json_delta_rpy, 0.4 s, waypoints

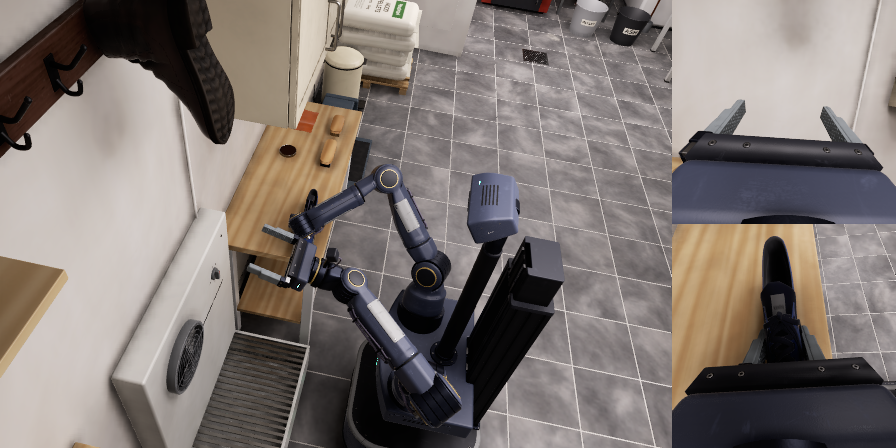R 509 -347 669, 3 -74 -67, -100 -4 0, 44. L 519 212 1148, 95 1 32, 1 -100 0, 110. Camera 288 966 2073, 6 -69 -73, -98 -19 9

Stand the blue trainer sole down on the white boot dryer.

{"right": {"position": {"x": -0.7, "y": -0.9, "z": 21.2}, "rotation": {"roll": 0.0, "pitch": 0.0, "yaw": 0.5}, "grip": 0.31}, "left": {"position": {"x": 0.2, "y": -0.6, "z": 0.1}, "rotation": {"roll": 0.1, "pitch": 0.0, "yaw": -0.1}}}
